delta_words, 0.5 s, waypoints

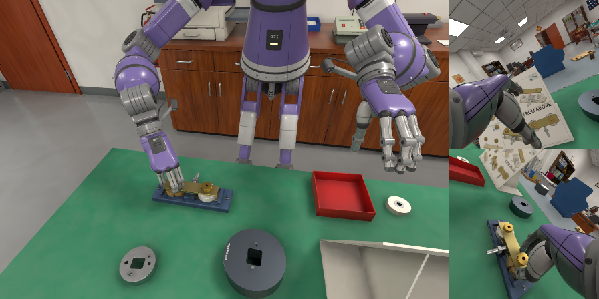R -159 473 438, -1 100 2, 46 2 -89, 35, tips 15 22 124, 23 71 125, 6 72 125, -10 41 64. L 258 308 333, -8 91 -42, -2 42 91, 96, tips 15 12 123, 21 -106 124, 4 -106 125, -13 -107 122. Base. Camera 534, -3 65 76, 100 5 0

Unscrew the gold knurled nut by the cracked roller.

R right 1 up 1 near 2 tipnear 1 cw 60 open 1t500500501i500500500m500500500r500500502 L up 1 tipaway 0t500500500r500500500 B500500500
